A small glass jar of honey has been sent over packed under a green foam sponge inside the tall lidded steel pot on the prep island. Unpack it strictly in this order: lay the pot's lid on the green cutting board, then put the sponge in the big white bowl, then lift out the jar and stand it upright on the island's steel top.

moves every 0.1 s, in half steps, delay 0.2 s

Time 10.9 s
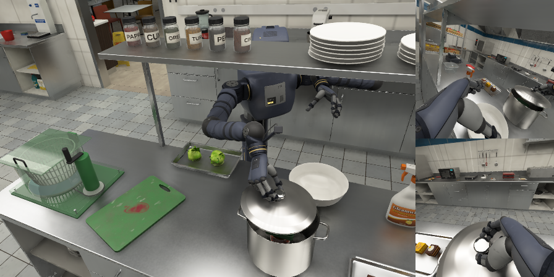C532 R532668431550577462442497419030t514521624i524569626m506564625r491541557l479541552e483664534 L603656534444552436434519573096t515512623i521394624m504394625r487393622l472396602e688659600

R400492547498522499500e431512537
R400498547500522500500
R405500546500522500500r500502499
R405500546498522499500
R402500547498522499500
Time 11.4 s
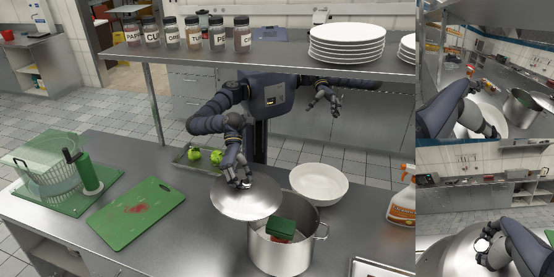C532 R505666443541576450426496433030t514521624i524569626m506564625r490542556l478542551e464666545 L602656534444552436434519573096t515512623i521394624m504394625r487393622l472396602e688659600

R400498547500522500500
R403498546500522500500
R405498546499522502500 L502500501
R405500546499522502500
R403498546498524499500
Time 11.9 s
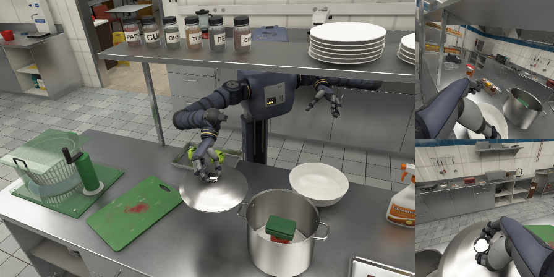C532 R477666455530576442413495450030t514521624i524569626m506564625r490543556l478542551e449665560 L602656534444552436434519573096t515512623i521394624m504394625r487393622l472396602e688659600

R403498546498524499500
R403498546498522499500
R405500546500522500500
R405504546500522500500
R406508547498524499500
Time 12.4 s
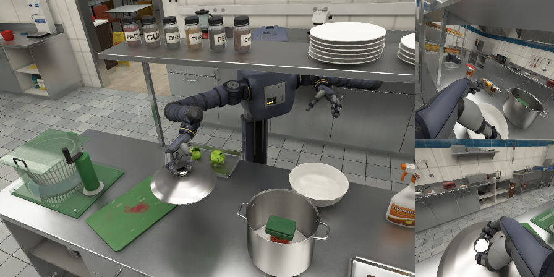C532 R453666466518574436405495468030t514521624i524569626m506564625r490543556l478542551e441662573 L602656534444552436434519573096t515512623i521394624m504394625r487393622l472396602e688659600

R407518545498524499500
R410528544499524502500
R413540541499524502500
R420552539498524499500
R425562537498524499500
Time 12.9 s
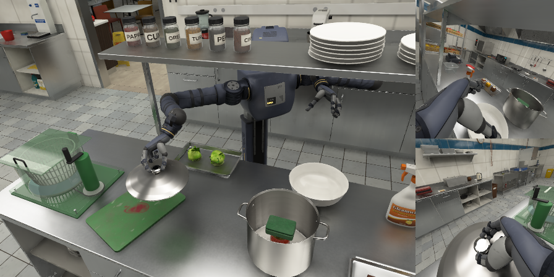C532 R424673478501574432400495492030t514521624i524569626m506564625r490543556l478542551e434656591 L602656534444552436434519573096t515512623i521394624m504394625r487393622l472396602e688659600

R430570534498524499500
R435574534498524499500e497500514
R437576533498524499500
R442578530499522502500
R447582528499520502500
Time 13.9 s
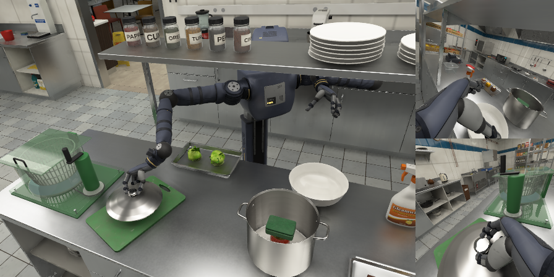C532 R394714492478572434404495527030t514521624i524569626m506564625r490543556l478542551e434655593 L602656534444552436434519573096t515512623i521394624m504394625r487393622l472396602e688659600

R501532503
R501516503
hold
hold
Rt501520495m500493497
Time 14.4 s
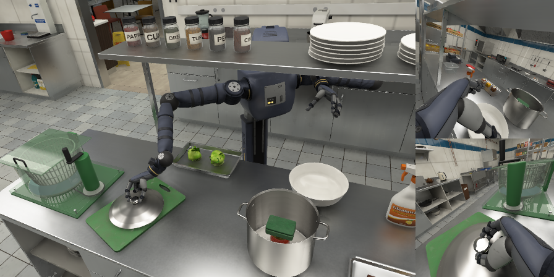C532 R394724492478571433404495527030t515521624i524569626m506564625r490543556l478542551e434657589 L603656535444552436434519573096t515512623i521394624m504394625r487393622l472396602e688659600

R500504500t501510499i499494499m500497499
R500500500t500499500i500501500m499500500
Rt500498500i500502500m500502500
Rt500498500i500503500m500503500
R502500501t500497500i500504500m500504500
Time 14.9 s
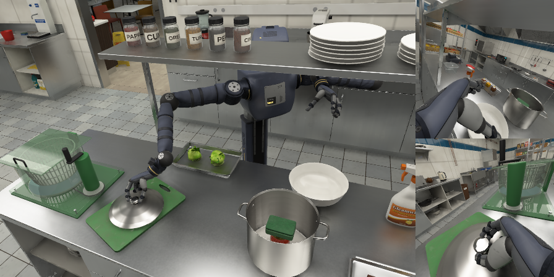C532 R394724492478572434404495527033t515519624i524571626m506564624r490543556l478542551e434657589 L603656534444552436434519573096t515512623i521394624m504394625r487393622l472396602e688659600

Rt500493500i500508500m500514501r500498502l500499501
Rt500485500i500515500m500526501r500499504l501497503
Rt500479500i499521499m500533499r500497504l501498505
Rt500482500i499517500m499529498r500499505
R500484500i500512500m500511500r500500504l500500502
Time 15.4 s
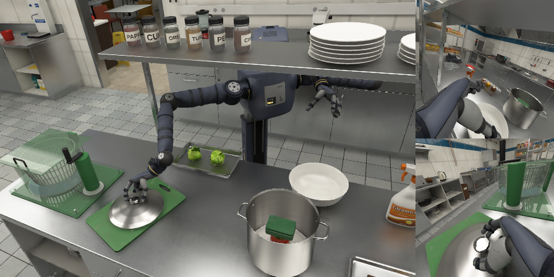C532 R394724492478572434404495527063t515507625i524584626m507586626r490542559l479539554e434657589 L603656534444552436434519573096t515512623i521394624m504394625r487393622l472396602e688659600

R503462499i500505500m500499501r500500504l500500502
R515440495500496500500r500500502
R533424486500490500500r500500502l500500502
R558430474501482498500r500500502e496496516
R581450463503476499500l500500502e499506504
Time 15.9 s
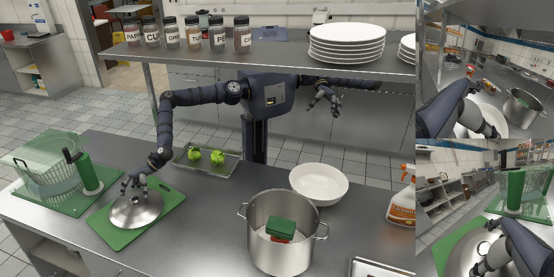C532 R396714492479572434403495525093t515493624i524600626m506601625r490541564l479539558e434656592 L602656534444552436434519573096t515512623i521394624m504394625r487393622l472396602e688659600

R590462456502472501500
R593468455504472501500
R592466457504472499500
R593466459503472499500
R592464459503472499500
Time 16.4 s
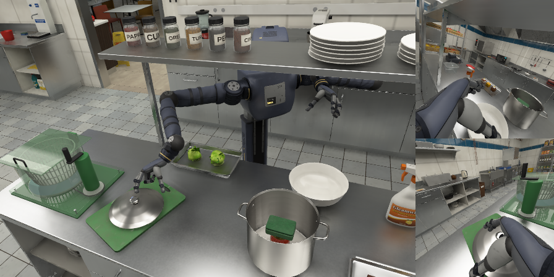C532 R422701480497574433400495499092t515493624i524600626m506601625r490540566l478539560e434657591 L602656534444552436434519573096t515512623i521394624m504394625r487393622l472396602e688659600

R592464457503472499500
R592466457502472501500
R592466457502470501500
R592466457503472499500
R592464457503472499500
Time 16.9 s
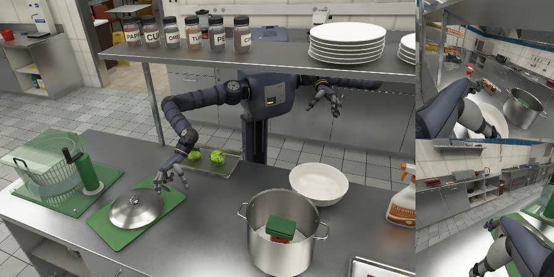C532 R448691469515576437404495472092t515493624i524600626m506601625r490540566l478539560e437660582 L602656534444552436434519573096t515512623i521394624m504394625r487393622l472396602e688659600

R592466457503472499500
R592466457503472499500
R592468457502472501500
R595470456502472501500e536506443
R595474456503472499500
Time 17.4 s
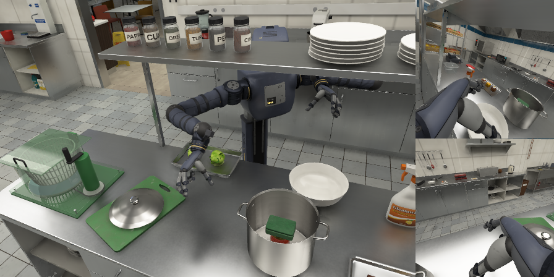C532 R474682457531578445415497448092t515493624i524600626m506601625r490540566l478539560e444665566 L602656534444552436434519573096t515512623i521394624m504394625r487393622l472396602e688659600

R595476456503472499500
R597484454502472501500
R597486454502472501500
R597490454503472499500
R597494454503472499500
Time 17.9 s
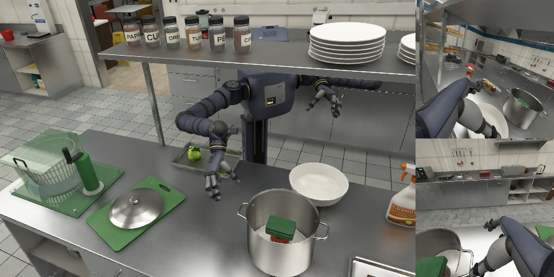C532 R501677445544579458432499427092t515493624i524600626m506601625r490540566l478539560e458666550 L602656534444552436434519573096t515512623i521394624m504394625r487393622l472396602e688659600

R599502455502474501500
R597508454504474501500
R592526457504476506500
R585548460507480511500
R564570470509488516500
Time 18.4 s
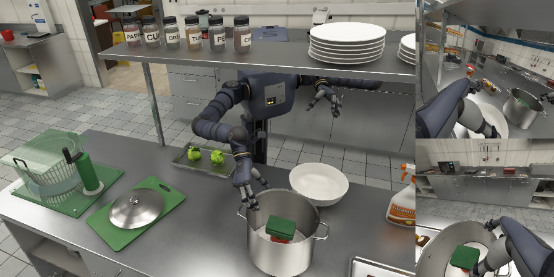C532 R525678434552581472450502413092t515493624i524600626m506601625r490540566l478539560e474666538 L603656534444552436434519573096t515512623i521394624m504394625r487393622l472396602e688659600

R544584480508496520500
R526578488506500519500
R515558493505500515500
R507532498
R502512501501502503500
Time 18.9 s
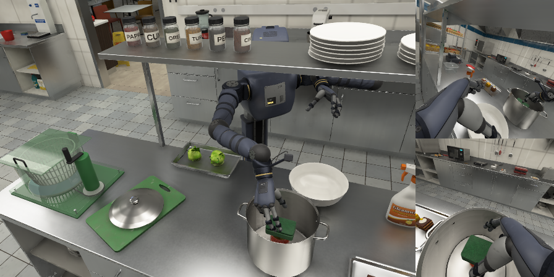C532 R539697428541590482457501410092t515493624i524600626m506601625r490540566l478539560e492668531 L603656534444552436434519573096t515512623i521394624m504394625r487393622l472396602e688659600

hold
hold
R500516500t500502500i500498500m500497500
R501536498t500510500i500490500m500489500
R501542498t500511500i500489500m500488500
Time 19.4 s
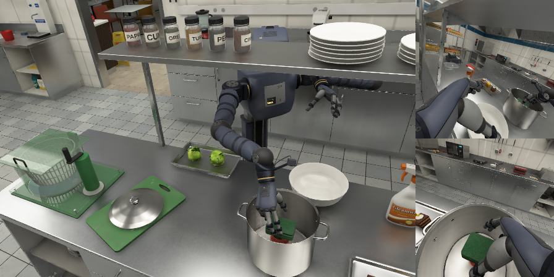C532 R539700428539591483457501410092t515493624i524600626m506601625r490540566l478539560e495669530 L603656534444552436434519573096t515512623i521394624m504394625r487393622l472396602e688659600

R503536499500498500500t500510500i500490500m500488500
R500522500t500510500i500490500m500488500
Rt500510500i500491500m500495500
Rt500503500i500497500m500495500
Rt500503500i500496500
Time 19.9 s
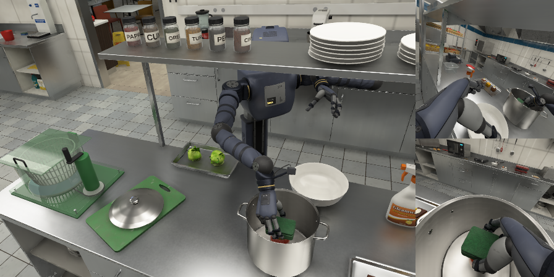C532 R539708428539591483458501409059t515509625i524583626m506583625r490540566l478539560e495672531 L603656534444552436434519573096t515512623i521394624m504394625r487393622l472396602e688659600

Rt500503500
hold
hold
Rt500504500
hold
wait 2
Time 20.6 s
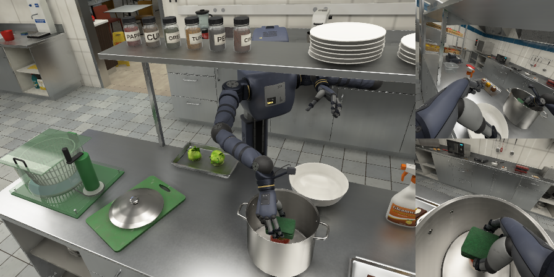C532 R539708428539591483457501409056t515510625i524581626m506581626r490540566l478539560e495672531 L603656534444552436434519573096t515512623i521394624m504394625r487393622l472396602e688659600

Rt500499500i500500499m500499500
Rt501505499i500497499m500497499r500500499l501500499
Rt501511499i499494499m500494499r500500497l501500497
R500492500t501516498i499492499m500492498
R500484500t501515499i499491500m500492499r500500497l501500497
R502472501m500493499r500500497
R501464503t500507500r500500497l501500498
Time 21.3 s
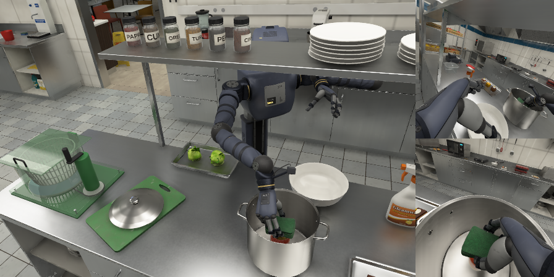C532 R539707428539591483457502410045t515517624i523577625m507577625r490540563l479539557e495672531 L603656534444552436434519573096t515512623i521394624m504394625r487393622l472396602e688659600

R499462502t500505500r500500497l500500498
R500466500t500504500m500496500r500500497l500500498
R500478500t500504499i500497499m500497500r499501498l500501499
Rt500503499r499501500l500501500
Ri500498500m500498500r500501502l500501502
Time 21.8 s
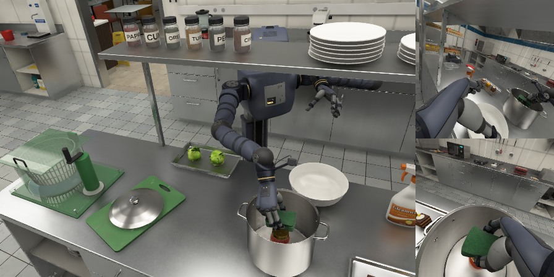C532 R539699428539591483458501409044t515516625i523575626m507575625r490540559l479539554e495668530 L602656534444552436434519573096t515512623i521394624m504394625r487393622l472396602e688659600

Rt500504500r500500503l500500502
R502494501499500497500t500504500l500499502
R504470506496498492500r500500502l500499502
R507444511492494487500r500500502
R511422521490488481500l501500502
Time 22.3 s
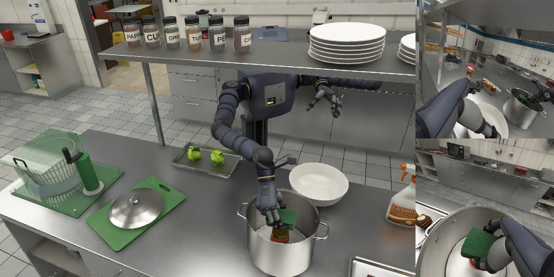C532 R540696428541589483458502409048t515512624i523576626m507575626r490541562l478539556e494667531 L603656534444552436434519573096t515512623i521394624m504394625r487393622l472396602e688659600

R519416530489484479500
R534432548490480481500t500505500r500500501
R551456565490474486500
R561480573491470490500m499498500
R564496576494470494500
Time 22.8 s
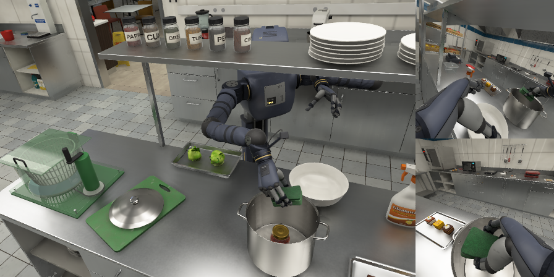C532 R546678437556580482471499404049t515512624i523576626m507575626r490541564l479539558e485666533 L602656534444552436434519573096t515512623i521394624m504394625r487393622l472396602e688659600

R566508577495470496500
R566512577495470496500
R564522576496470499500
R563530574497470501500
R561536571499470502500
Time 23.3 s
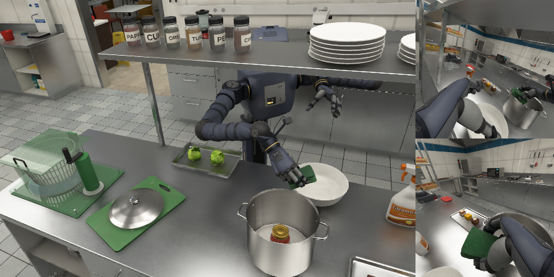C532 R564679458564577493498493400049t515512625i523576626m506576626r490541564l479539558e477671537 L603656534444552436434519573096t515512623i521394624m504394625r487393622l472396602e688659600

R560544569501472503500
R559550566502474505500
R557556565504474508500
R554560562504474508500
R551564559504476508500
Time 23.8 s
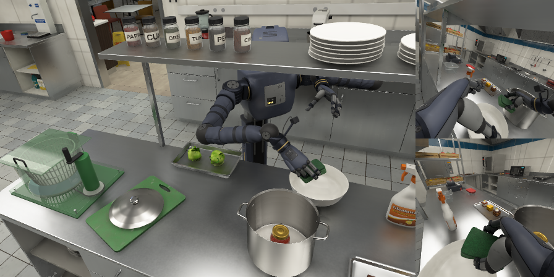C532 R582692480560580511526494404049t515512625i523576626m506576626r490541564l479539558e479677537 L603656534444552436434519573096t515512623i521394624m504394625r487393622l472396602e688659600

R546574551500480511500
R538582541499484515500
R526592528498488516500
R514596514496494518500
R504590506494498517500
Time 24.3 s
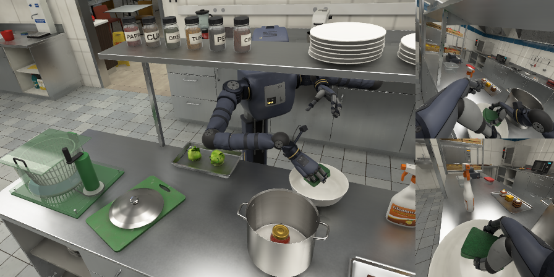C532 R593713493547586521543499410049t515512625i523576626m506576626r490541564l479539558e486684536 L603656534444552436434519573096t515512623i521394624m504394625r487393622l472396602e688659600

R503574503495500513500
R500554500497500508500
R500534500
R500518500
hold
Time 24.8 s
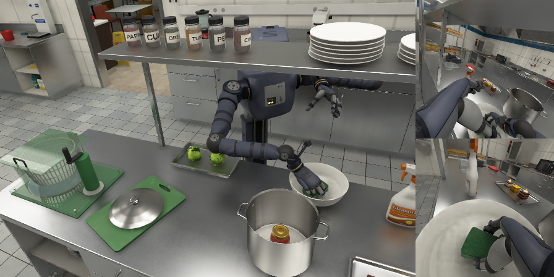C532 R593732493538591519545500410049t515512625i523576626m506576626r490541564l479539558e489690537 L603656534444552436434519573096t515512623i521394624m504394625r487393622l472396602e688659600

hold
Rt500505500i500498500
R500498500t500500501i500503501m500504500r500499501l500500501
Rt500491501i500514501m500514500
Rt501486499i500519499m500520499r500500501
R500498500t501487499i500516499m500517499r500500501
Rt500492499m500509499
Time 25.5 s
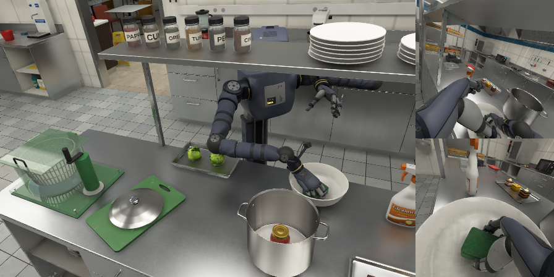C532 R593732493538591519544500410060t514508625i524583627m506582626r490540565l479539559e489690537 L603656534444552436434519573096t515512623i521394624m504394625r487393622l472396602e688659600

R500496500
R499476502
R497450501
R498422499
R499404497500502500500
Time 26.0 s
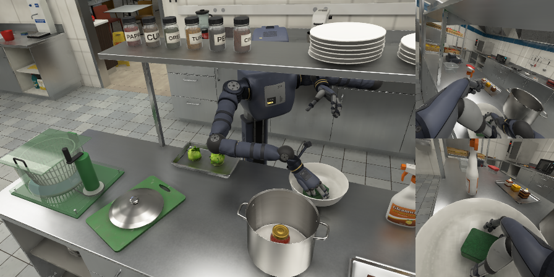C532 R593730493538590519544500410088t515495624i524599626m506599625r490540566l479539559e489689537 L603656534444552436434519573096t515512623i521394624m504394625r487393622l472396602e688659600

R493394491500506500500
R482396481500510500500
R467406462501516498500
R454418449501524498500
R447424440501528498500
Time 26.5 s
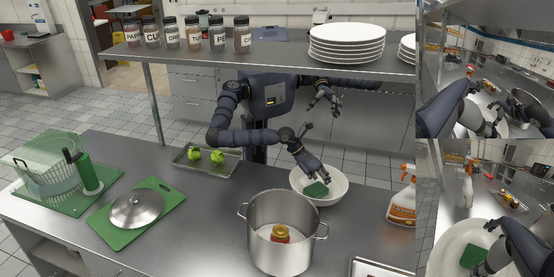C532 R591705491539590517540500408088t515495624i524599626m506599625r490540566l479539559e488678534 L603656534444552436434519573096t515512623i521394624m504394625r487393622l472396602e688659600

R446428438501528496500
R443436435501530496500
R438446431501532498500
R435456426501532498500
R434466423499532496500
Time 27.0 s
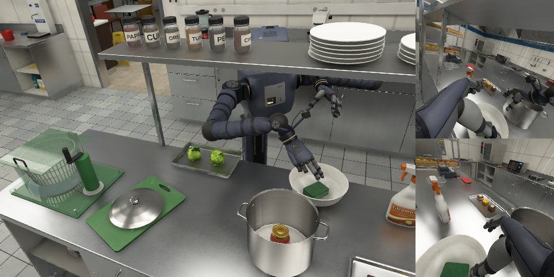C532 R576683473545589506513500401088t515495624i524599626m506599625r490540566l479539559e485667534 L603656534444552436434519573096t515512623i521394624m504394625r487393622l472396602e688659600

R433478420499530497500
R429486419501530498500
R429494419501532498500
R431506420500530500500
R437524422502528507500
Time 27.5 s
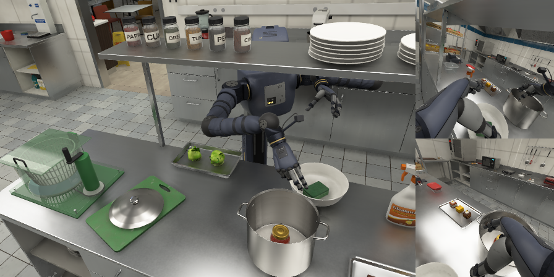C532 R557676450548588493484501401088t515495624i524599626m506599625r490540566l479539559e486663533 L603656534444552436434519573096t515512623i521394624m504394625r487393622l472396602e688659600

R443544428503524514500
R459568443508516524500
R474588459512510532500
R486594474511504534500
R492590482511500534500
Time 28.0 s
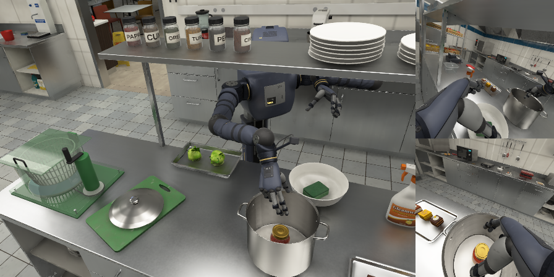C532 R542688432534593489463503407088t515495624i524599626m506599625r490540566l479539559e499662529 L602656534444552436434519573096t515512623i521394624m504394625r487393622l472396602e688659600

R496572488509500527500
R499550491506500519500
R499528497502500511500
R500510500501500504500
hold
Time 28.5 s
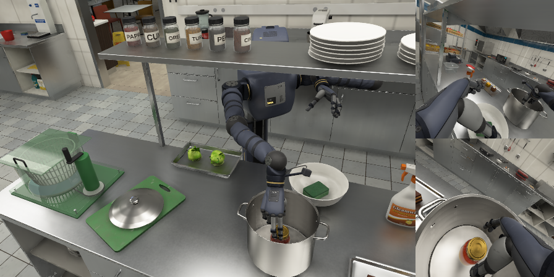C532 R539706428512599497462502407088t515495624i524599626m506599625r490540566l479539559e513664528 L603656534444552436434519573096t515512623i521394624m504394625r487393622l472396602e688659600

hold
R502498501
hold
R500508500t500505500i500497499m500495500
R499528502
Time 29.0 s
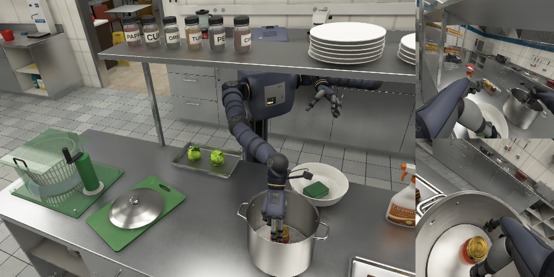C532 R539707428510599498462502407088t515495624i524599626m506599625r490540566l479539559e515664528 L603656534444552436434519573096t515512623i521394624m504394625r487393622l472396602e688659600

R501540503t500505500i500496500m500495500
R501540503t500505500i500494500m500495500
R504530501t500505500i500494500m500495500
Rt500505500i500495500m500495500
Rt500505500i500495500m500495500
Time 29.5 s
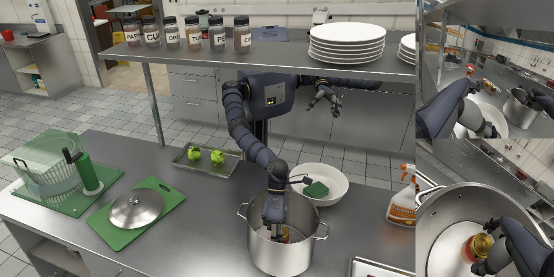C532 R539714428510599498462502407076t515501624i524593625m506592625r490540566l479539559e514667528 L602656534444552436434519573096t515512623i521394624m504394625r487393622l472396602e688659600

Rt500505500i500494500m500495500
Rt500505500i500495500m500495500
Rt500504500i500495500m500495500
Rt500504500i500495500m500495500
Rt500504500i500495500m500495500
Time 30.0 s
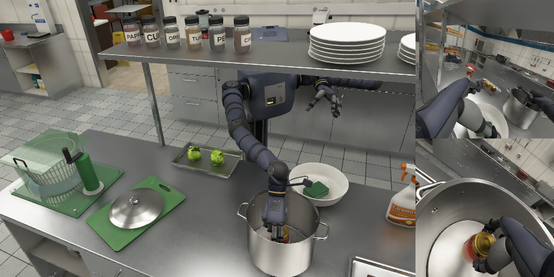C532 R539716428510599497462502407059t515509624i523584625m506584625r490540566l479539559e514668528 L603656534444552436434519573096t515512623i521394624m504394625r487393622l472396602e688659600

Rt500504500i500501500m501500500
Rt500505500i500498500m500498500
Rt501515498i499493499m500493498r500500498l500500498
Rt502524496i499487499m500487497r500500497
Rt502525495i499487498r500500497l501500497
Rt502526495i499486498m500485497r500500497
Rr500500497l501501498
Rr500500497l500500498
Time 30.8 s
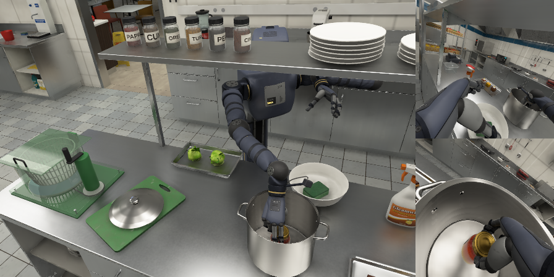C532 R539716428510599497462501408049t515515624i524579625m506580625r490540563l479539557e514668528 L603656534444552436434519573096t515512623i521394624m504394625r487393622l472396602e688659600

Rr500500497l500500498
hold
R499494502r500501497l500501498
R499488502
R500476500
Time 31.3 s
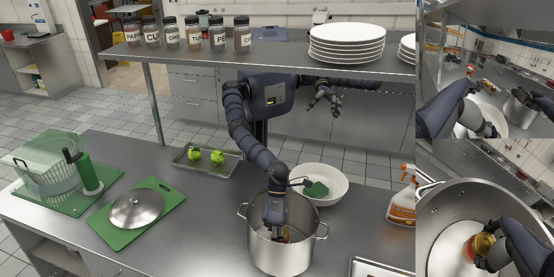C532 R539716428510599497462501408049t515514624i524578625m506579625r490540559l479540554e514668528 L603656534444552436434519573096t515512623i521394624m504394625r487393622l472396602e688659600

R500464500t502527494r499501499l500501499
R501456503
R501450504
R499462502r500502499
R497480501
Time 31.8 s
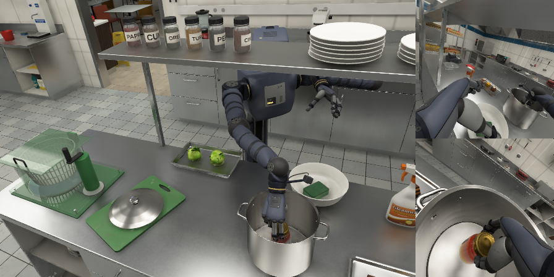C532 R539711428510599498462502408048t515515624i524578625m506579626r490541557l478541552e514665528 L603656534444552436434519573096t515512623i521394624m504394625r487393622l472396602e688659600

hold
hold
hold
hold
hold
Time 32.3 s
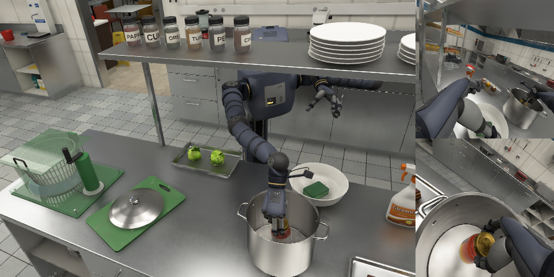C532 R539706428510599498462502408048t515515624i524578625m506579626r490543556l478542551e514663528 L603656534444552436434519573096t515512623i521394624m504394625r487393622l472396602e688659600

R501494504
hold
hold
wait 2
R501462509
R498430516
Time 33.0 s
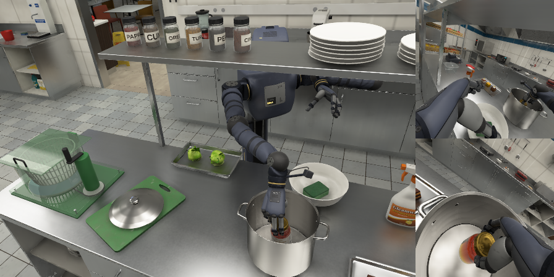C532 R539706428510599498462502408048t515515624i524578625m506579626r490543556l478542551e513663528 L602656534444552436434519573096t515512623i521394624m504394625r487393622l472396602e688659600

R494402521
R495392526
R497386526
R494390528
R492394535
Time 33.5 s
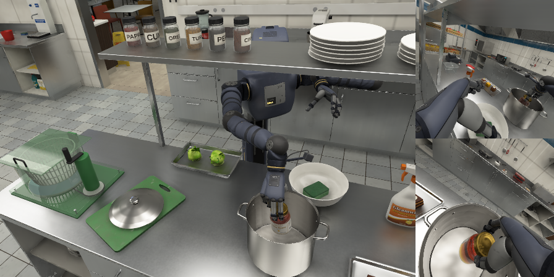C532 R538688432510599497462501408048t515515624i524578625m506579626r490543556l478542551e508656528 L602656534444552436434519573096t515512623i521394624m504394625r487393622l472396602e688659600

R482404549t503525495m500485495l500500499e466470507
R468428569e429492513
R458456587e403506520
R450478597e394514530
R449494601
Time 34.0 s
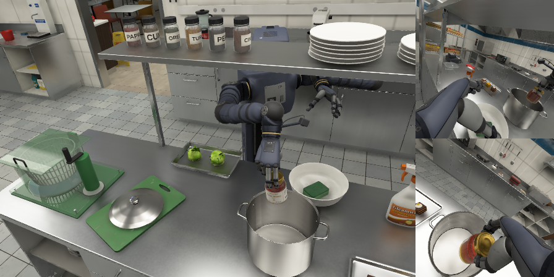C532 R533662446510599497462501408048t516515624i524578625m506579626r490543556l478542551e492647532 L603656534444552436434519573096t515512623i521394624m504394625r487393622l472396602e688659600

R451506599
R455518596
R461542584
R467570567
R479592541
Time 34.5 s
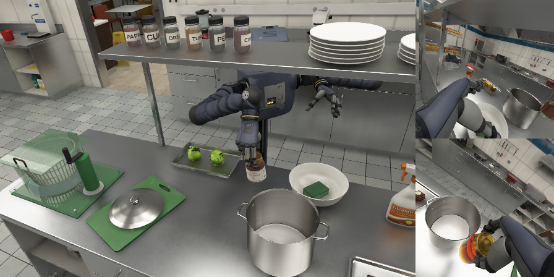C532 R521663470510599496462500408048t516515624i524578625m506579625r490543556l478542551e471652541 L602656534444552436434519573096t515512623i521394624m504394625r487393622l472396602e688659600

R490604522
R496608511
R497606509
R498604510
R498602510
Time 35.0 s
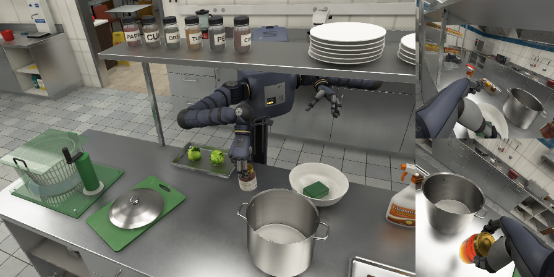C532 R516688480510599497462501408048t516515624i524578625m506579625r490543556l478542551e457662551 L602656534444552436434519573096t515512623i521394624m504394625r487393622l472396602e688659600

R497588508
R498568506t501526495
R499544504
R499526502
R501508503
